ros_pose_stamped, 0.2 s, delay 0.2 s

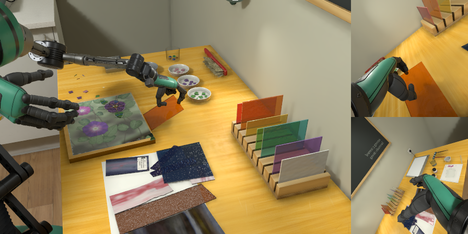R 492 18 453, 33 90 -30, 88 -40 -25, 96, tips 15 -12 123, 21 106 124, 4 106 125, -13 107 122, -28 104 102. L 403 602 61, 8 7 -99, -65 -75 -11, 43, tips 16 -21 106, 17 -79 109, 3 -79 129, -10 -40 66, -21 -39 59. Camera 1001 -409 816, -41 71 -57, 87 49 -2
right_pose: {position: {x: 0.4918, y: 0.0177, z: 0.4530}, orientation: {x: -0.714, y: -0.373, z: -0.436, w: 0.400}}
right_gripper: {position: 0.0960}
right_thumb: {thumb_x: 0.0149, thumb_y: -0.0120, thumb_z: 0.1231}
right_index: {index_x: 0.0211, index_y: 0.1056, index_z: 0.1242}
right_middle: {middle_x: 0.0039, middle_y: 0.1063, middle_z: 0.1253}
right_ring: {ring_x: -0.0125, ring_y: 0.1067, ring_z: 0.1216}
right_little: {little_x: -0.0281, little_y: 0.1044, little_z: 0.1022}
left_pose: {position: {x: 0.4025, y: 0.6017, z: 0.0606}, orientation: {x: -0.936, y: 0.349, z: -0.024, w: 0.048}}
left_gripper: {position: 0.0430}
left_thumb: {thumb_x: 0.0163, thumb_y: -0.0209, thumb_z: 0.1064}
left_index: {index_x: 0.0169, index_y: -0.0785, index_z: 0.1091}
left_middle: {middle_x: 0.0031, middle_y: -0.0792, middle_z: 0.1286}
left_ring: {ring_x: -0.0098, ring_y: -0.0403, ring_z: 0.0660}
left_little: {little_x: -0.0214, little_y: -0.0391, little_z: 0.0594}

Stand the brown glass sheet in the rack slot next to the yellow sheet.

right_pose: {position: {x: 0.4912, y: 0.0175, z: 0.4535}, orientation: {x: -0.714, y: -0.373, z: -0.437, w: 0.400}}
left_pose: {position: {x: 0.3958, y: 0.5949, z: 0.0725}, orientation: {x: -0.932, y: 0.348, z: -0.038, w: 0.090}}
left_gripper: {position: 0.0369}
left_thumb: {thumb_x: 0.0162, thumb_y: -0.0209, thumb_z: 0.1063}
left_index: {index_x: 0.0168, index_y: -0.0730, index_z: 0.1078}
left_middle: {middle_x: 0.0042, middle_y: -0.0731, middle_z: 0.1261}
left_ring: {ring_x: -0.0099, ring_y: -0.0410, ring_z: 0.0659}
left_little: {little_x: -0.0212, little_y: -0.0392, little_z: 0.0594}
